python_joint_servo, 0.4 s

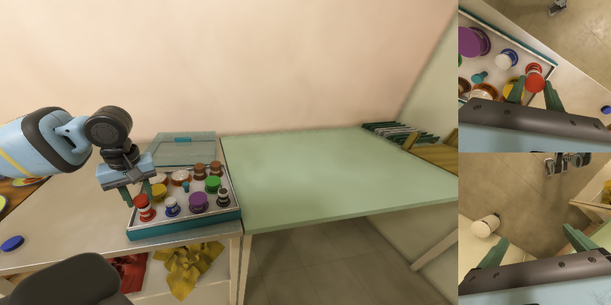R joints 38 126 25 112 136 -101 33, 340 -369 337, 0 0 -100, 0 100 0, 110. L joints 107 88 -63 130 98 -100 101, 359 402 111, 0 1 -100, -85 52 1, 38. Torso joints 347. Base. Head 30 32. Camera 212 44 449, 74 42 -53, 49 -87 0
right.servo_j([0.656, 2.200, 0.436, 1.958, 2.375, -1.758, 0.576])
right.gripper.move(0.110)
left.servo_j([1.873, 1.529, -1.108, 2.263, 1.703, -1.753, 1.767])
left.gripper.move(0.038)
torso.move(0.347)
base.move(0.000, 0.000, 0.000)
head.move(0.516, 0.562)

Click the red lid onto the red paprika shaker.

left.servo_j([1.869, 1.522, -1.110, 2.263, 1.699, -1.747, 1.773])
left.gripper.move(0.030)
